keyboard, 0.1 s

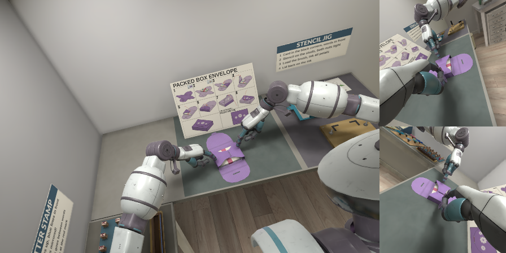R 114 945 789, -5 100 -2, -97 -5 -22, 0, tips 45 96 117, 40 136 150, 7 50 80. L -147 947 660, 7 100 3, -81 7 -58, 0, tips 44 -96 117, 40 -136 150, 8 -50 81. Base. Camera 991, -14 71 69, 98 20 0

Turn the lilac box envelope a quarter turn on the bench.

R> d3 f7 w4 q1 L> a2 f7 s3 q1 j1
